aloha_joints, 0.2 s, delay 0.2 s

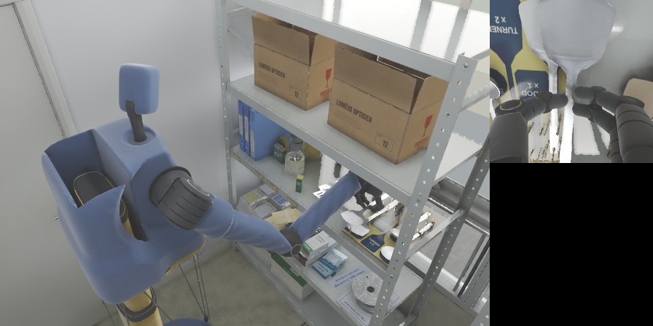R joints 40 8 -2 76 18 -115 -109, 953 -346 1063, 4 1 -100, 1 100 1, 7, tips 0 -17 158, 15 13 160, -15 13 160. Torso joints 931. Base. Camera -280 -1053 2371, 46 64 -62, 80 -60 -3
[0.705, 0.135, -0.031, 1.324, 0.309, -2.003, -1.901, 0.05, 0.000, -0.017, 0.158, 0.015, 0.013, 0.160, -0.015, 0.013, 0.160, 0.931, 0.000, 0.000, 0.000]

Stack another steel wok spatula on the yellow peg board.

[0.681, 0.155, 0.014, 1.364, 0.288, -1.983, -1.940, 0.00, 0.000, -0.015, 0.157, 0.015, 0.010, 0.159, -0.015, 0.010, 0.158, 0.931, 0.000, 0.000, 0.000]
